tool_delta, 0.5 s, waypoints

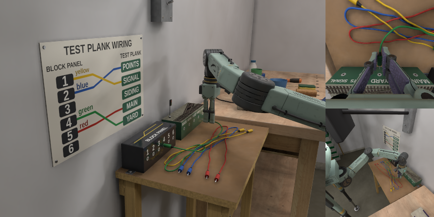R 195 383 1165, 0 100 0, -44 0 -90, 10. Base. Camera 1304, 0 28 96, 100 0 0

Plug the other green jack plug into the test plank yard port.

R494500509500500498490 B500500500
